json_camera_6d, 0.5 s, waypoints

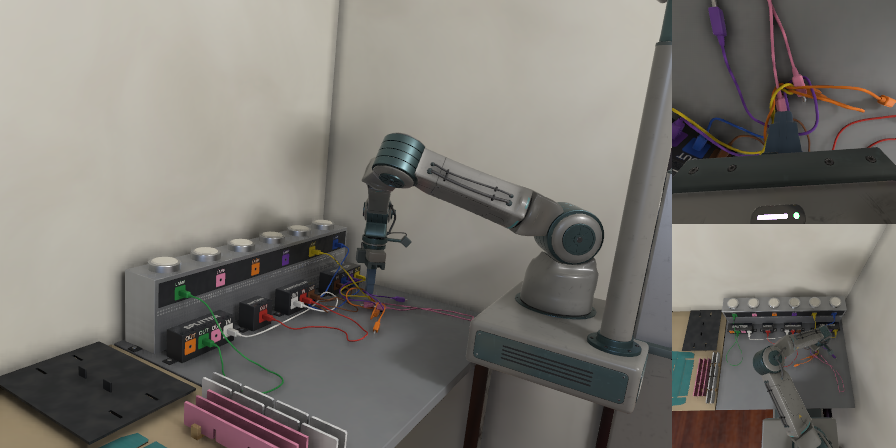R 93 181 1561, -9 97 21, 13 23 -97, 0. Camera 573, 8 -97 -22
{"arm": {"position": [0.093, 0.181, 1.561], "rotation": [0.987, 0.060, 0.149, 0.132, 0.225, -0.965], "gripper": 0.000}}

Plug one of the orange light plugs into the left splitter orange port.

{"arm": {"position": [0.090, 0.193, 1.564], "rotation": [0.987, 0.059, 0.149, 0.133, 0.226, -0.965], "gripper": 0.000}}
